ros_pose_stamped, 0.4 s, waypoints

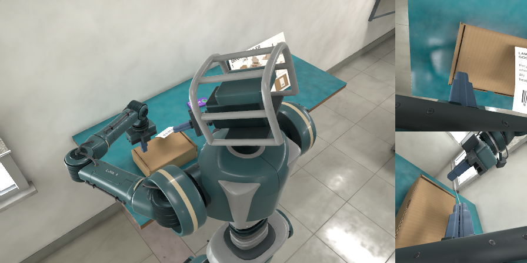R 463 -62 181, 38 90 -22, 51 0 86, 0. L 476 90 152, -1 1 -100, -1 -100 -1, 0. Base. Camera -338 438 1128, 56 -43 -71, -61 -79 0
right_pose: {position: {x: 0.4628, y: -0.0618, z: 0.1813}, orientation: {x: -0.334, y: -0.707, z: -0.623, w: 0.027}}
right_gripper: {position: 0.0000}
left_pose: {position: {x: 0.4756, y: 0.0897, z: 0.1524}, orientation: {x: -1.000, y: 0.006, z: 0.005, w: 0.005}}
left_gripper: {position: 0.0000}
base: {forward: 0.0000, left: 0.0000, turn_left: 0.000}

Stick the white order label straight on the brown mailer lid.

right_pose: {position: {x: 0.4527, y: -0.0534, z: 0.1365}, orientation: {x: -0.387, y: -0.702, z: -0.593, w: 0.082}}
left_pose: {position: {x: 0.4756, y: 0.0897, z: 0.1525}, orientation: {x: -1.000, y: 0.006, z: 0.004, w: 0.005}}
left_gripper: {position: 0.0005}
base: {forward: 0.0000, left: -0.0009, turn_left: 0.001}
